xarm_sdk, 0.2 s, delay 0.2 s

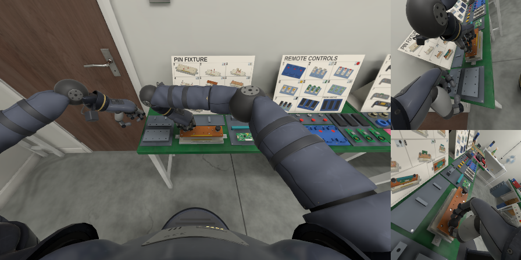R 510 48 876, 0 0 -100, 4 -100 0, 19, tips 16 28 124, 24 62 125, 6 62 126, -10 43 56, -22 42 51. L 493 262 925, 0 0 -100, -58 81 -1, 11, tips 18 -28 106, 17 -66 108, 7 -43 74, -10 -40 66, -21 -39 59. Base. Head 0 52. Camera 126 0 1350, 62 0 -79, 0 -100 0
right.set_servo_cartesian([510.1, 48.4, 876.3, 180.0, -0.3, 2.1])
right.set_gripper_position(166)
right.move_thumb(15.7, 28.3, 123.8)
right.move_index(24.3, 61.9, 125.2)
right.move_middle(6.2, 62.1, 125.6)
right.move_ring(-10.2, 43.0, 56.1)
right.move_little(-22.0, 42.0, 50.6)
left.set_servo_cartesian([492.9, 261.8, 924.9, -179.7, 0.0, -144.4])
left.set_gripper_position(101)
left.move_thumb(17.5, -28.1, 106.1)
left.move_index(17.4, -65.9, 108.3)
left.move_middle(6.5, -43.2, 74.1)
left.move_ring(-9.6, -40.1, 65.9)
left.move_little(-21.2, -38.9, 59.3)
base.move(0.0, 0.0, 0.0)
head.move(0.0, 52.0)

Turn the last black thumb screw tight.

right.set_servo_cartesian([509.2, 49.3, 876.2, 180.0, -0.2, 2.4])
right.set_gripper_position(254)
right.move_thumb(15.8, 24.1, 123.9)
right.move_index(24.5, 68.2, 125.4)
right.move_middle(6.2, 68.4, 125.7)
right.move_ring(-10.3, 42.6, 57.1)
right.move_little(-21.7, 42.1, 50.5)
left.set_servo_cartesian([492.7, 261.9, 925.0, -179.7, 0.0, -144.4])
left.set_gripper_position(103)
left.move_thumb(17.4, -28.0, 106.1)
left.move_index(17.3, -65.9, 108.2)
left.move_middle(6.5, -43.3, 74.3)
left.move_ring(-9.7, -40.0, 65.8)
left.move_little(-21.1, -38.8, 59.0)
head.move(-0.1, 52.0)
